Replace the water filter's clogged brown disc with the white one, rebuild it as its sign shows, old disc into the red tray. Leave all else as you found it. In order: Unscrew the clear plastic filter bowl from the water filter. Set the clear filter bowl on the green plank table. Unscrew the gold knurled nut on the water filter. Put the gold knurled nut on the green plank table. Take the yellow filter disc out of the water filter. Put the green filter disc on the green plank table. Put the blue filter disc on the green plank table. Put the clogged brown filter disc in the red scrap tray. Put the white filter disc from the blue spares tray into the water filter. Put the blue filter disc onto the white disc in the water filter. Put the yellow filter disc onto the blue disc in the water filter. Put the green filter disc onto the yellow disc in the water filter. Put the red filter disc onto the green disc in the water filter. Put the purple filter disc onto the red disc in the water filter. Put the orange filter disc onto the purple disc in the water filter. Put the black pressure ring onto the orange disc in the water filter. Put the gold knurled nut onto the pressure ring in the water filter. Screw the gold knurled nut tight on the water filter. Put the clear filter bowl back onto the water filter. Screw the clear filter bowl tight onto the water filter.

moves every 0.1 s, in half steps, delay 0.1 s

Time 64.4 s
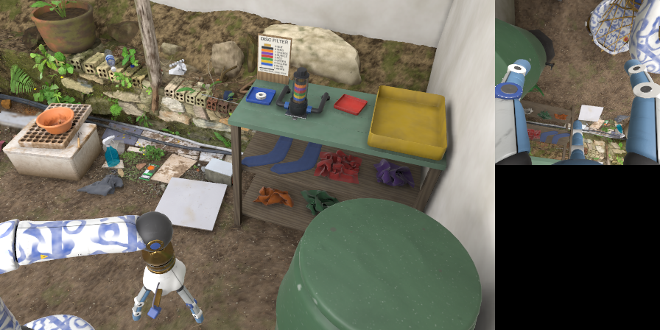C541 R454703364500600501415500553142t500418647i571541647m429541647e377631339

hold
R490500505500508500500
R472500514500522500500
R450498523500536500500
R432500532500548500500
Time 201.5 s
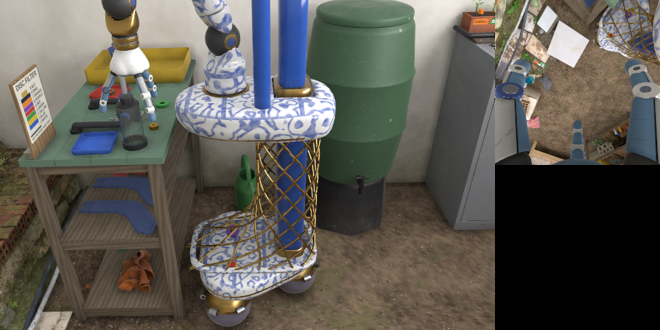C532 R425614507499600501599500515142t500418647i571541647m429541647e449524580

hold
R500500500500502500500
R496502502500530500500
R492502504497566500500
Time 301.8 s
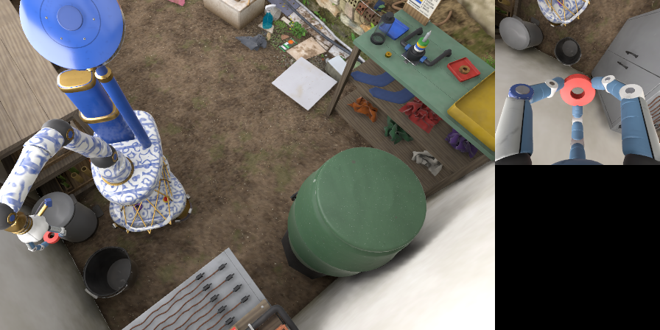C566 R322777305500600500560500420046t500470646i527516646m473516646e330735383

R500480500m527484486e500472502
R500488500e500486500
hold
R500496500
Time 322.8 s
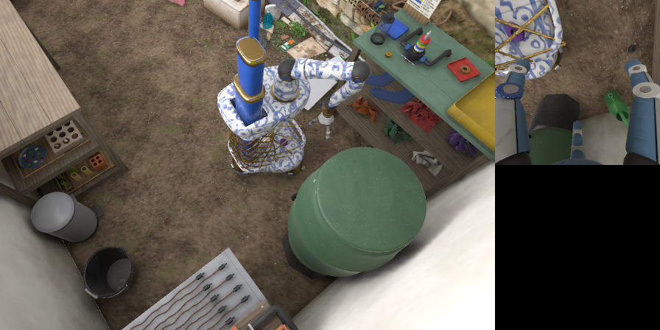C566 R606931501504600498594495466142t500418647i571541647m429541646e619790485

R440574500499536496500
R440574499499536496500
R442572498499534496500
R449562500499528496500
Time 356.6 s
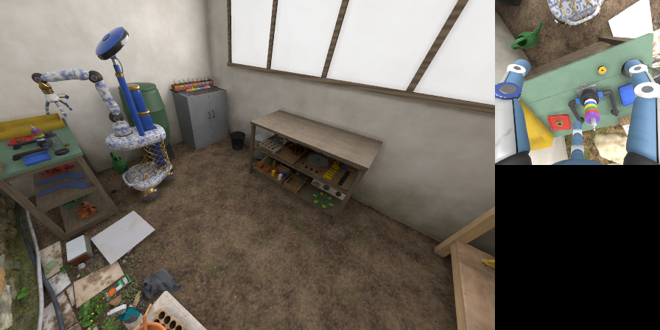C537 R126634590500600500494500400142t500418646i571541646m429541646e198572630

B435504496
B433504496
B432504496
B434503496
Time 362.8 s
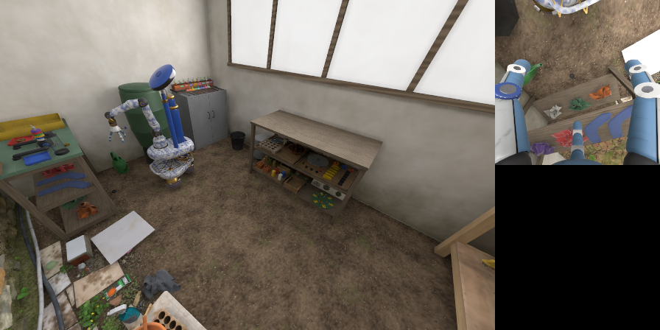C537 R172727636500600495493495400142t500418646i571541646m429541647e240635671

R492604492492498500500
R489604491492498500500
R490604493494498502500
R490606493494498502500
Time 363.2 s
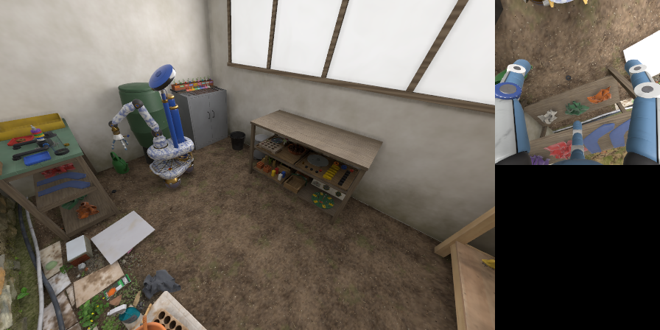C537 R170750635500599490494490401142t500418646i571541646m429541647e228639665

R491604491492498500500
R491606491492500500500
R492604492494500502500
R490604493492498502500
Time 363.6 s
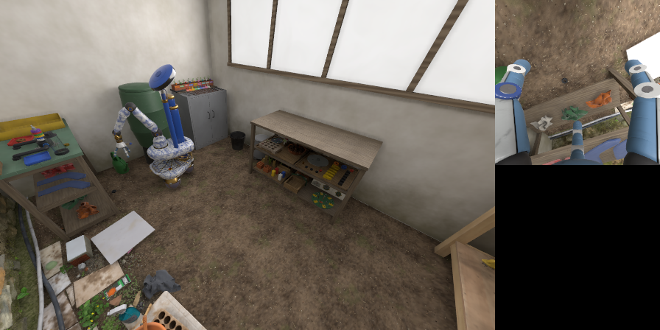C537 R168773633500599485495485401142t500418646i571541646m429541647e211647659

R490602493492498502500
R492602492490498501500
R494600494490500501500
R494600494488500503500
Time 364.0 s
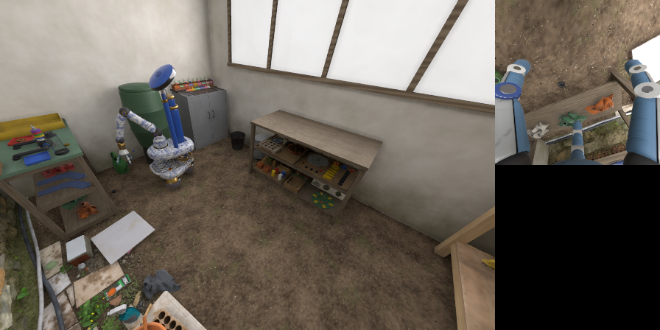C537 R167796631500598480496480402142t500418646i571541646m429541647e192662662

R494600494488500503500
R494598496488500501500
R496598496486500501500
R496598498486500501500
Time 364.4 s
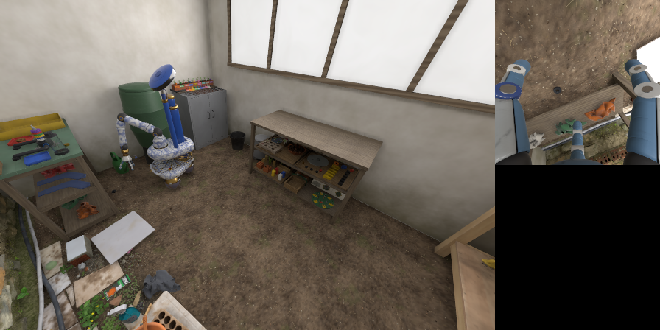C537 R166818630500596472496472404142t500418646i571541646m429541647e176683674

R496596498486500503500
R496596498486500503500
R496598498486500501500
R498598498486500501500
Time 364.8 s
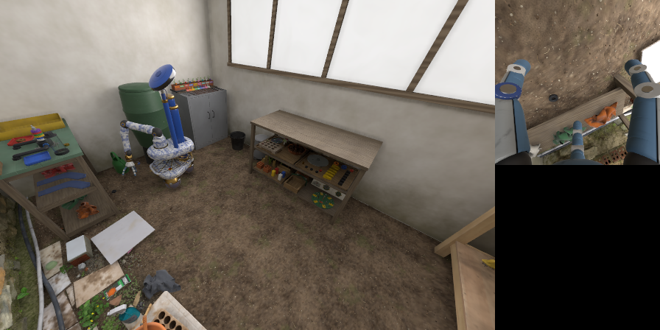C537 R165839630499593463497463407142t500418646i571541646m429541647e169709686

R498598500486500503500
R496598500488500503500
R496598500488500501500
R498594500486500501500
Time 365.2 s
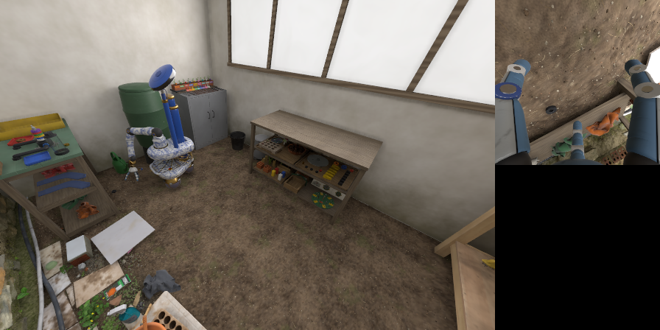C537 R165860629499589455497455411142t500418646i571541646m429541647e171735695

R498582500488502503500
R498566500492502502500
R498538502
R498512500498500500500
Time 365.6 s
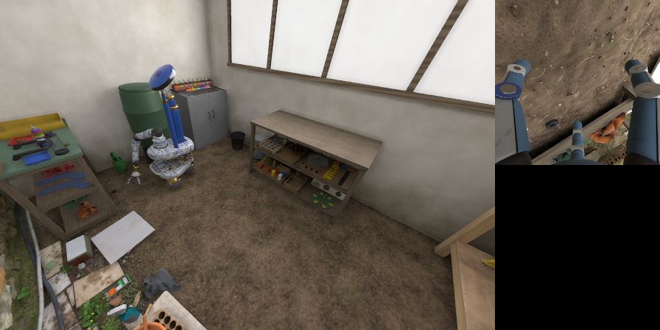C537 R164877629498585448497448415142t500418646i571541646m429541647e178752699

hold
hold
R489502489499500514500
R480504475500502526500
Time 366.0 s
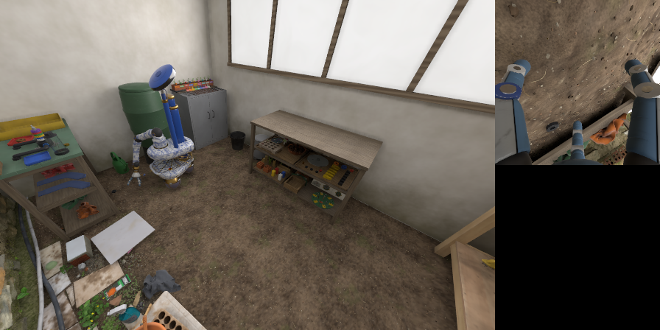C537 R164877629497585448498448415142t500418646i571541646m429541647e178753700

R478506469500502532500e525540517
R476506469498502532500e533548518
R476506471498502532500
R474506472500504532500e517534487
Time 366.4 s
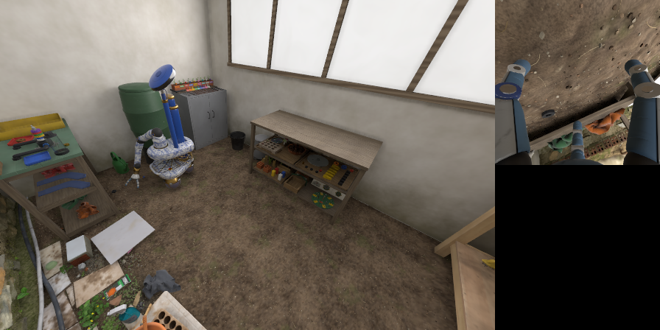C537 R158878622478582447509448415142t500418646i571541646m429541647e184762702

R476508469500504532500e497516458
R476506467498502532500e488508441
R476504467496502532500e488506431
R476506469498502532500e491506420
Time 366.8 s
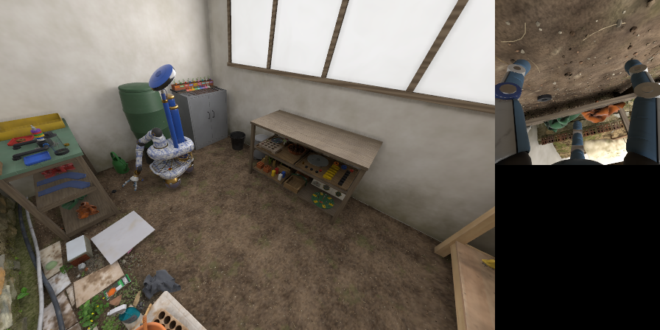C537 R152880616458574447519450415142t500418646i571541646m429541647e183765691

R476508469498502530500e494504400
R478508469498502530500e501502384
R480506473500502528500e511504381
R491514485503504520500e528504362
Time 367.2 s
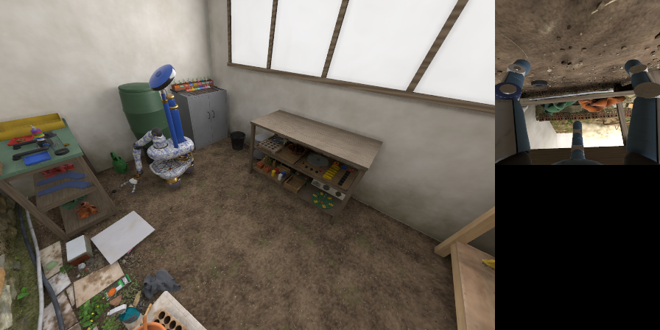C537 R147881609442561446529454416142t500418646i571541646m429541647e183766668

R487508483501504518500e554502334
R479492479499502516500e551502377
R485488485e525500446
Re507498486
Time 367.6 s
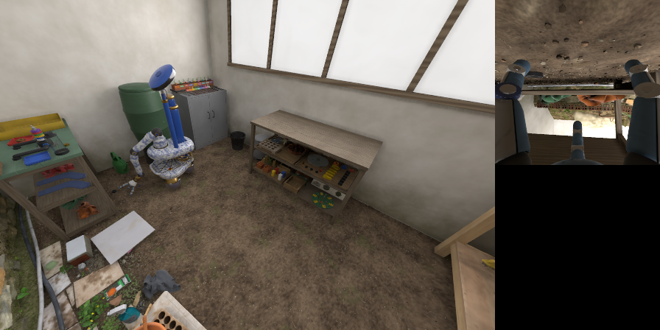C537 R144881606436554446534457416142t500418646i571541646m429541647e191766645

hold
R500500504
R501502514500512500500
R502502526500526498500
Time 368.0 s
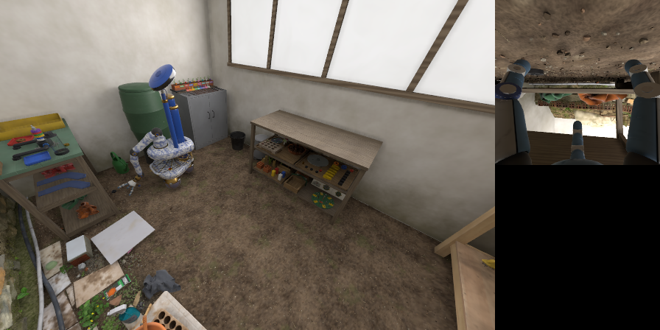C537 R144881606434554448533458415142t500418646i571541646m429541647e191766644

R504502532502532498500
R504500530502530498500
R504500530500530498500
R504502532500532498500
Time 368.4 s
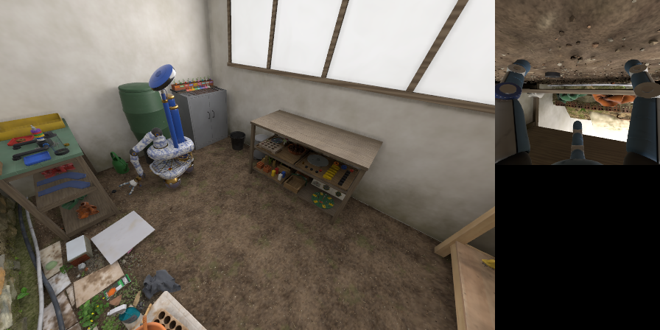C537 R144881613425556464513458410142t500418646i571541646m429541647e191765644

R502502532502532498500
R502502532502530498500
R502500530500530498500
R504500530500532498500
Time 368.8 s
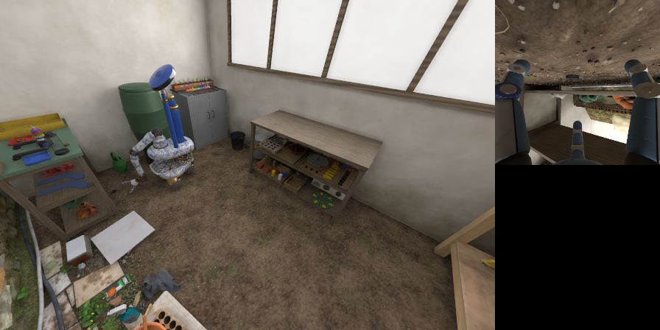C537 R145882621420557482491459409142t500418646i571541646m429541647e191766645

R504500530502532498500e504502494
R502502530502530498500e507502488
R501500518500518500500
R500500506
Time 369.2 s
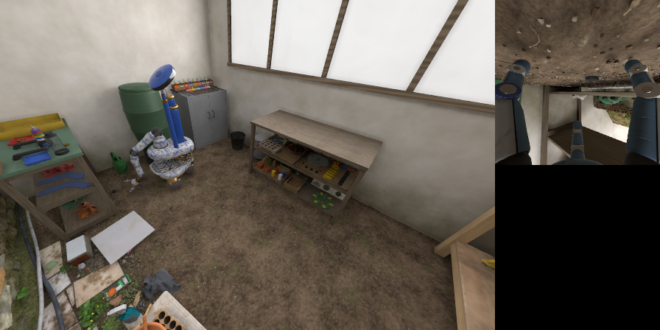C537 R145882628419558500471459413142t500418646i571541646m429541647e191766644

R500500502500502500500
hold
R500498498
R501492486500488500500
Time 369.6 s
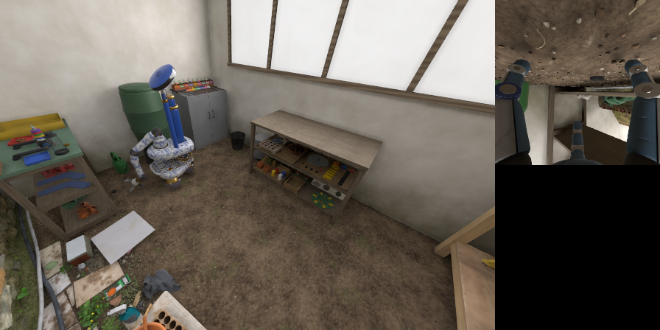C537 R145882628419558501469459414142t500418646i571541646m429541647e191766644

R506484472500476500500
R508480463500470500500
R508480461500470500500
R506480464500470500500
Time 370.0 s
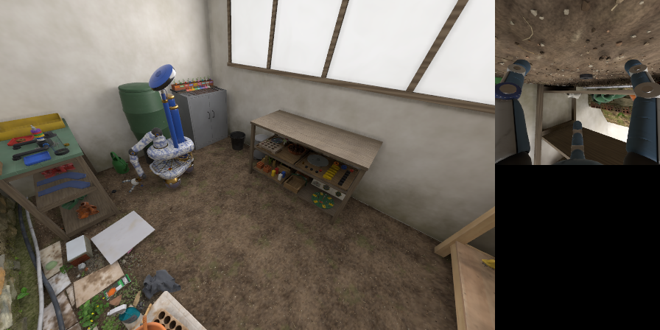C537 R147879622420558487485459410142t500418646i571541646m429541647e190761640

R506480464500468500500
R506478464500468500500
R508480463500470500500
R506480464500470500500
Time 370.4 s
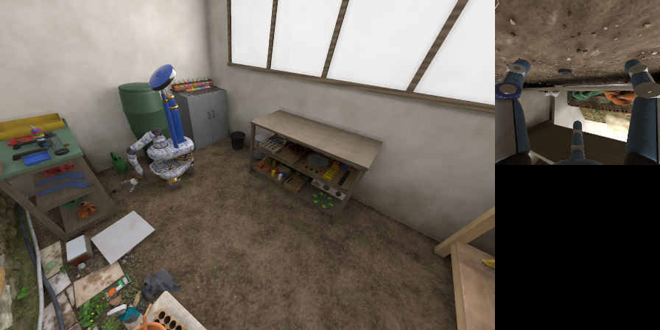C537 R148874613425558469506459409142t500418646i571541646m429541647e189756637

R506480466500470500500
R505486476500480500500
hold
hold
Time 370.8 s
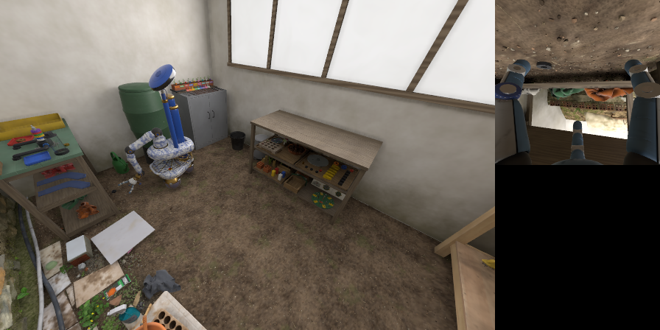C537 R149871607431558457521460411142t500418646i571541646m429541647e188753635

hold
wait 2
R498500498
hold
hold
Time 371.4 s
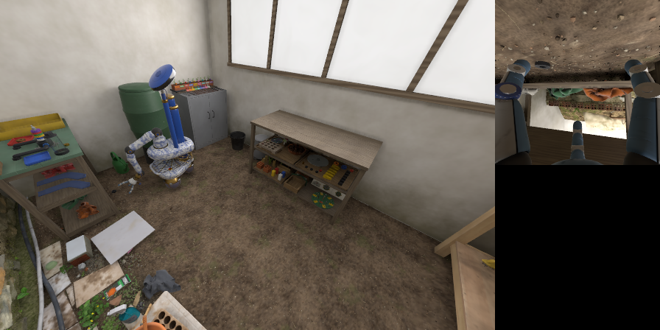C537 R149871606431558457521459411142t500418646i571541646m429541647e188753636

hold
B500501499
B498505497
B496512494
B494520491
B492526488
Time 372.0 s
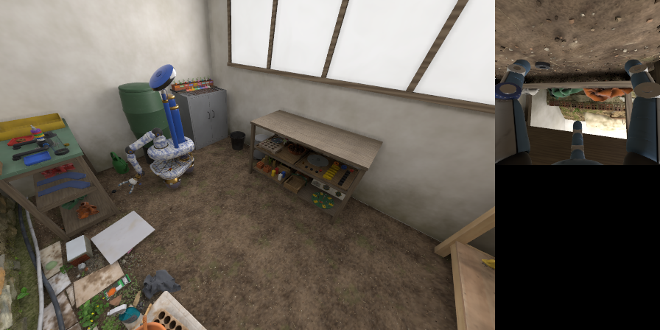C537 R151871606431558458520459411142t500418646i571541646m429541647e192753634

B490531485
B489536482
B488542480
B487546478
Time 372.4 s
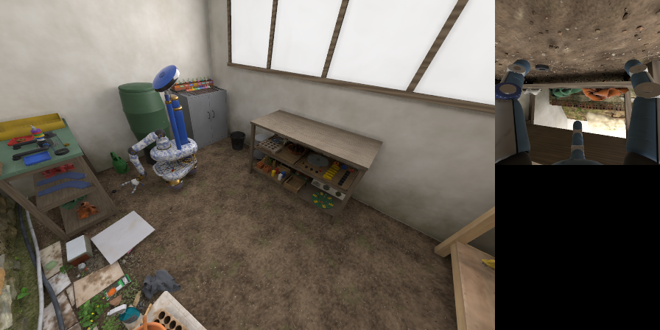C537 R161871605429558461516459410142t500418646i571541646m429541647e203753630

B486549476
B485551475
B484552474
B484553474
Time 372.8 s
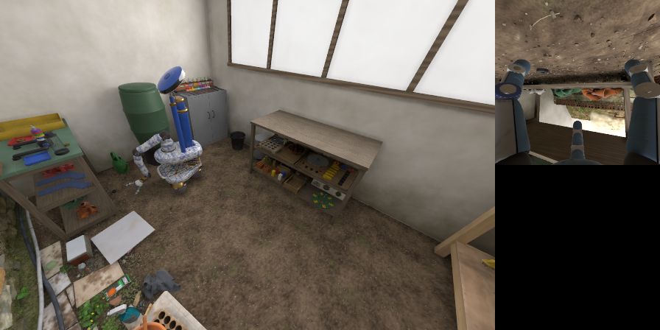C537 R175871601426558467509459409142t500418646i571541646m429541647e219753624

B485553474
B485552475
B485550476
B486547477
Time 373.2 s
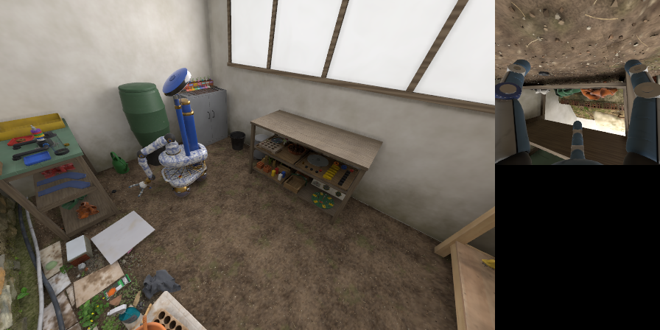C537 R189871597423558472502459409142t500418646i571541646m429541647e235753616

B487543479
B489538481
B490533484
B492527486
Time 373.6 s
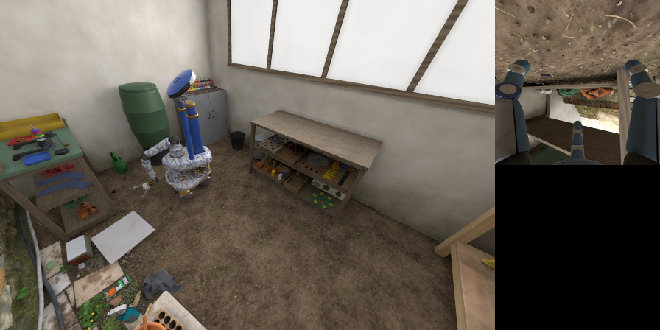C537 R200871592422558477496459409142t500418646i571541646m429541647e246753609

B493521490
B495515493
B498508496
hold
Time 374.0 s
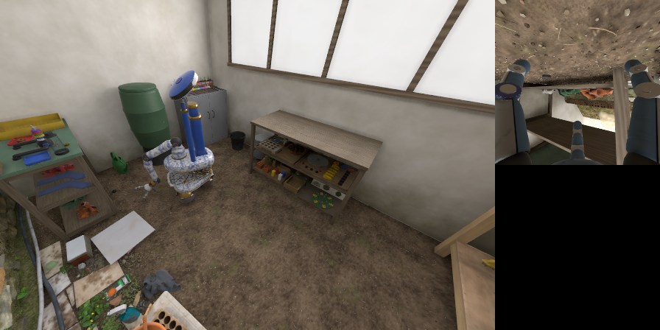C537 R205871590421558479494459409142t500418646i571541646m429541647e251753606

B500499497
B498499493
B498500488
B497500484
